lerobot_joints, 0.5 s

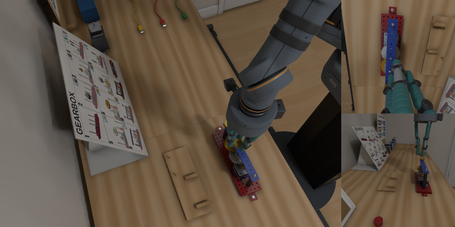R joints 64 -91 31 115 -11 40 -121, 427 11 160, 0 0 -100, 67 74 0, 24. Torso joints 822. Base. Camera 666 251 868, -12 -48 -87, -95 32 -5
{"j1.pos": 64.3, "j2.pos": -91.5, "j3.pos": 30.6, "j4.pos": 115.4, "j5.pos": -10.5, "j6.pos": 39.6, "j7.pos": -120.6, "grip.pos": 19, "t1.pos": 822.0, "forward.pos": 0.0, "left.pos": 0.0, "turn_left.pos": 0.0}

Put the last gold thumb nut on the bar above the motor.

{"j1.pos": 56.9, "j2.pos": -97.3, "j3.pos": 31.1, "j4.pos": 112.0, "j5.pos": -10.7, "j6.pos": 42.3, "j7.pos": -154.6, "grip.pos": 0, "t1.pos": 823.4, "forward.pos": 0.0, "left.pos": 0.0, "turn_left.pos": 0.0}
